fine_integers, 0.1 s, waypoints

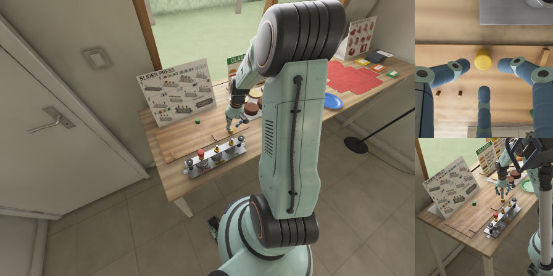R 408 -202 73, -1 0 -100, 53 85 0, 42, tips 0 -29 146, 25 14 146, -25 15 146. Base. Head -30 55. Camera 34 174 670, 50 -29 -82, -50 -87 0
40828,-20154,7273,-8600,-30144,17,4188,0,-2887,14626,2526,1420,14596,-2480,1498,14641,0,0,0,-5244,9547

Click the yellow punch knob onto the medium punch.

40787,-20229,4885,-8604,-30142,17,4172,0,-2861,14624,2506,1435,14600,-2525,1523,14645,0,9,2,-5177,9523
